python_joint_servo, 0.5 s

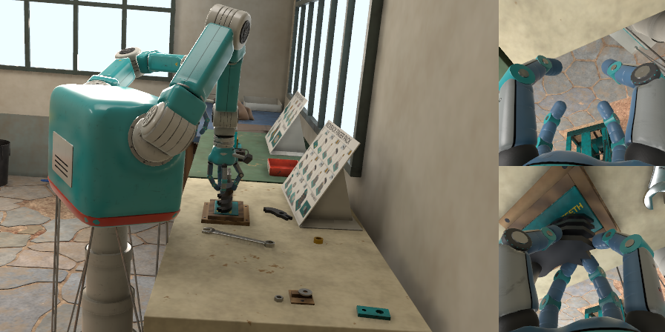R joints 148 16 -132 117 -27 24 85, 325 -26 102, 5 5 -100, -93 36 -2, 32, tips 0 -36 123, 24 0 122, 0 9 123, -17 0 124. L joints 96 75 -69 125 -68 92 -27, 351 243 217, 0 1 -100, -16 -99 0, 58, tips 0 36 124, 36 0 123, 0 -36 123, -36 0 123. Torso joints 426. Base. Camera -467 -1390 549, 53 82 -23, 85 -53 8
right.servo_j([2.577, 0.284, -2.302, 2.046, -0.463, 0.423, 1.479])
right.gripper.move(0.032)
right.move_thumb(0.000, -0.036, 0.123)
right.move_index(0.024, 0.000, 0.122)
right.move_middle(0.000, 0.009, 0.123)
right.move_ring(-0.017, 0.000, 0.124)
left.servo_j([1.677, 1.314, -1.212, 2.187, -1.183, 1.610, -0.474])
left.gripper.move(0.058)
left.move_thumb(0.000, 0.036, 0.124)
left.move_index(0.036, 0.000, 0.123)
left.move_middle(0.000, -0.036, 0.123)
left.move_ring(-0.036, 0.000, 0.123)
torso.move(0.426)
base.move(0.000, 0.000, 0.000)

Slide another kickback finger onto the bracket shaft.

right.servo_j([2.579, 0.284, -2.303, 2.046, -0.462, 0.422, 1.481])
right.gripper.move(0.080)
right.move_thumb(0.000, -0.048, 0.123)
right.move_index(0.040, 0.000, 0.123)
right.move_middle(0.000, 0.044, 0.122)
right.move_ring(-0.049, 0.000, 0.121)
left.move_middle(0.000, -0.035, 0.123)
left.move_ring(-0.035, 0.000, 0.123)
